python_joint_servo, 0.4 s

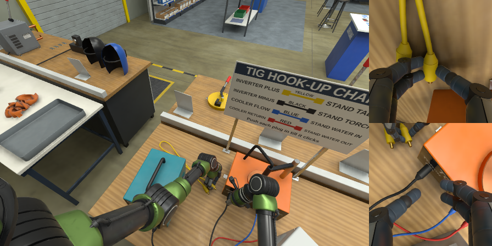R joints 0 -11 115 29 -109 55, 427 -179 161, 34 -5 -94, 58 -78 25, 28, tips 0 -23 145, 12 22 147, -12 22 147. L joints -28 28 42 22 -45 161, 524 -79 20, -29 -4 -96, 74 -64 -20, 14, tips 0 15 143, 12 -17 146, -12 -15 147. Torso joints 834. Base. Camera 112 12 978, 66 11 -74, 17 -99 0
right.servo_j([0.003, -0.184, 2.007, 0.509, -1.904, 0.961])
right.gripper.move(0.028)
right.move_thumb(0.000, -0.023, 0.145)
right.move_index(0.012, 0.022, 0.147)
right.move_middle(-0.012, 0.022, 0.147)
left.servo_j([-0.493, 0.484, 0.736, 0.389, -0.790, 2.809])
left.gripper.move(0.014)
left.move_thumb(0.000, 0.015, 0.143)
left.move_index(0.012, -0.017, 0.146)
left.move_middle(-0.012, -0.015, 0.147)
torso.move(0.834)
base.move(0.000, 0.000, 0.000)

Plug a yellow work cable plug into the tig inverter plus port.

right.servo_j([0.003, -0.185, 2.009, 0.509, -1.904, 0.962])
right.gripper.move(0.029)
right.move_middle(-0.012, 0.023, 0.147)
left.servo_j([-0.495, 0.448, 0.841, 0.363, -0.856, 2.845])
left.gripper.move(0.000)
left.move_thumb(0.000, -0.016, 0.125)
left.move_index(0.012, 0.010, 0.133)
left.move_middle(-0.012, 0.012, 0.133)
